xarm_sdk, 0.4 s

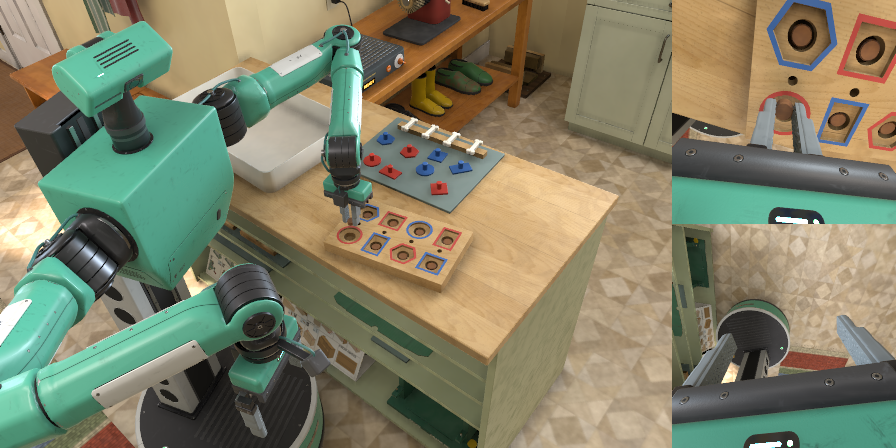R 524 -335 1133, 0 0 -100, 0 -100 0, 110. L 369 281 890, -1 1 -100, 99 -13 -1, 18. Base. Camera 850 -692 1882, -35 65 -68, 92 39 -10
right.set_servo_cartesian([523.9, -335.4, 1133.1, 179.9, 0.1, 0.0])
right.set_gripper_position(850)
left.set_servo_cartesian([369.2, 281.2, 889.9, -179.6, -0.4, 82.3])
left.set_gripper_position(141)
base.move(0.0, 0.0, 0.0)

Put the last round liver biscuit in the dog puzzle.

right.set_servo_cartesian([523.2, -335.3, 1133.2, 179.9, 0.0, 0.0])
left.set_servo_cartesian([372.1, 256.8, 877.2, -179.8, -0.2, 82.3])
left.set_gripper_position(135)
base.move(-0.1, -0.1, 0.0)
